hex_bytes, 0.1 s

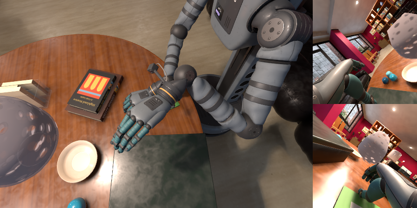R -161 702 322, -49 85 -21, -77 -53 -34, 30, tips 15 25 125, 21 70 126, 4 70 125, -12 70 122, -27 72 109. L -99 444 132, -41 75 -53, 59 66 47, 96, tips 15 12 123, 21 -106 124, 4 -106 125, -13 -107 122, -28 -104 102. Camera 729, -6 89 46, 100 7 0

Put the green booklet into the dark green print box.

8027997BC800800800A63800800800800800800800800800800800800800800800800800800800800800000800800800800800800800800800800800800800800800
